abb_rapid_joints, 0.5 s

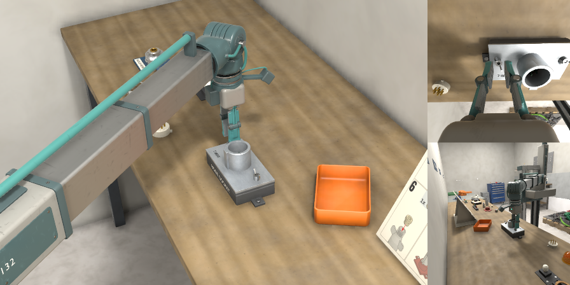R joints 51 89 213 213 0 -89 -142, 603 -691 77, 0 0 -100, -100 -1 0, 20. Torso joints 650. Base. Camera -614 -218 971, 77 -27 -57, -38 -92 -7
MoveAbsJ [51.3,89.0,212.7,212.7,-0.2,-89.1,-142.1], vmax, fine, tool0;
g_MoveTo 20.0;
Set_torso [649.9];
Set_base [0.0,0.0,0.0];

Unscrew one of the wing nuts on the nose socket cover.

MoveAbsJ [51.4,89.2,212.8,212.9,0.0,-89.4,-64.8], vmax, fine, tool0;
Set_base [-0.1,0.0,0.0];
